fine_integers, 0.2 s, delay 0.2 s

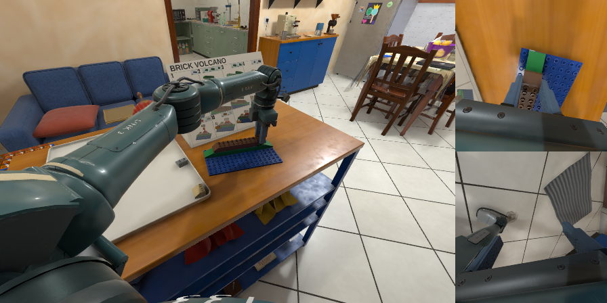R 6 -339 481, -43 0 -90, -69 -64 33, 110. L 645 223 912, 1 0 -100, -71 -71 -1, 31. Base. Head 30 39. Camera 104 43 1293, 67 39 -63, 50 -86 0
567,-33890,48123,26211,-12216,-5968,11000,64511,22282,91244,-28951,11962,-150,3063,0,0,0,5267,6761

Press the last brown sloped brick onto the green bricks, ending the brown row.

567,-33893,48123,26211,-12217,-5967,11000,64367,22301,90772,-28955,11952,-149,2380,-11,7,4,5259,6760
